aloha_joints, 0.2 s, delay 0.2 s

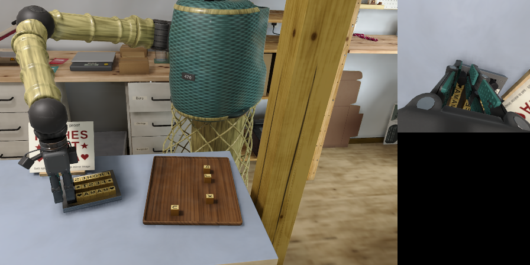R joints 102 23 66 85 -77 -72 -84, 831 -24 894, 0 0 -100, -62 -79 0, 19. Torso joints 630. Base. Camera 1269 607 1460, -79 -40 -47, -48 88 4
[1.775, 0.401, 1.159, 1.481, -1.339, -1.264, -1.472, 0.17, 0.630, 0.000, 0.000, 0.000]

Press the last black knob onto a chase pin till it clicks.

[1.753, 0.403, 1.167, 1.480, -1.360, -1.259, -1.467, 0.00, 0.631, 0.000, 0.000, 0.000]
